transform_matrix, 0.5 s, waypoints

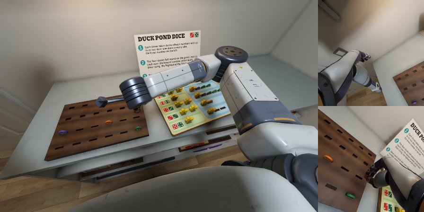R 443 6 889, 0 0 -100, 100 1 0, 1, tips 15 37 124, 25 52 125, 6 54 125, -10 41 57, -21 41 52. L 607 382 1217, 0 0 -100, -100 0 0, 96, tips 15 12 123, 21 -106 124, 4 -106 125, -13 -107 122, -28 -104 102. Base. Head -15 51. Camera 124 -18 1286, 61 -16 -78, -25 -97 0
right matrix: -0.014 1.000 0.001 0.443 1.000 0.014 0.000 0.006 0.000 0.001 -1.000 0.889; gripper: 0.001; thumb: 0.015 0.037 0.124; index: 0.025 0.052 0.125; middle: 0.006 0.054 0.125; ring: -0.010 0.041 0.057; little: -0.021 0.041 0.052
left matrix: 0.000 -1.000 0.000 0.607 -1.000 0.000 -0.001 0.382 0.001 0.000 -1.000 1.217; gripper: 0.096; thumb: 0.015 0.012 0.123; index: 0.021 -0.106 0.124; middle: 0.004 -0.106 0.125; ring: -0.013 -0.107 0.122; little: -0.028 -0.104 0.102
base: 0.000 0.000 0.000
head: -0.255 0.893

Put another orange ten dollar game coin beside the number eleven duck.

right matrix: -0.044 0.999 0.006 0.446 0.999 0.044 0.002 -0.114 0.002 0.006 -1.000 0.909; gripper: 0.000; thumb: 0.016 0.051 0.119; index: 0.021 0.043 0.123; middle: 0.006 0.047 0.121; ring: -0.010 0.043 0.056
left matrix: 0.000 -1.000 0.000 0.607 -1.000 0.000 0.000 0.380 0.000 0.000 -1.000 1.218
